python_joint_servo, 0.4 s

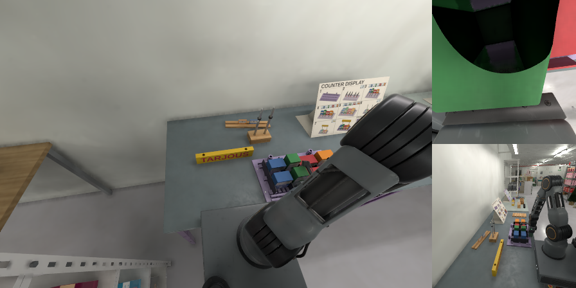R joints 62 18 143 12 18 -75, 204 -243 46, 7 0 -100, 4 -100 0, 50. Torso joints 549. Base. Camera 14 157 709, 61 -8 -79, -13 -99 0
arm.servo_j([1.078, 0.314, 2.491, 0.207, 0.313, -1.317])
arm.gripper.move(0.050)
torso.move(0.549)
base.move(0.000, 0.000, 0.000)

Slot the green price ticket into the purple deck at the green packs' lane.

arm.gripper.move(0.065)
